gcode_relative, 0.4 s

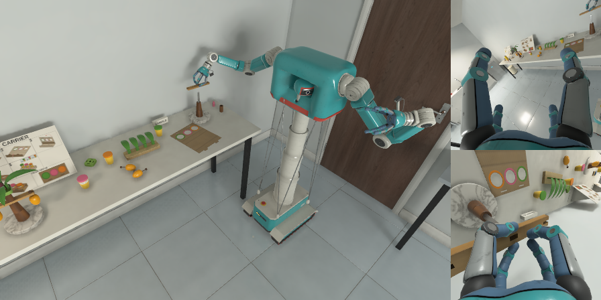R 355 -678 299, 66 1 -75, 53 -71 46, 23, tips 0 -25 122, 11 0 117, 0 12 117, -26 0 122. L 188 468 522, 72 -69 -14, -66 -73 21, 126, tips 0 73 123, 73 0 123, 0 -73 123, -73 0 123. Base. Camera 1325 840 1163, -49 -60 -64, -78 62 2

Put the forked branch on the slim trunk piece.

T1 G91 G1 X-2.5 Y-6.1 Z-11.2 A-0.6 B-0.3 C1.5 S8.3
T1 M100 (ring) 0.7 -1.0 -0.3
T2 G91 G1 X-0.3 Y0.0 Z0.1
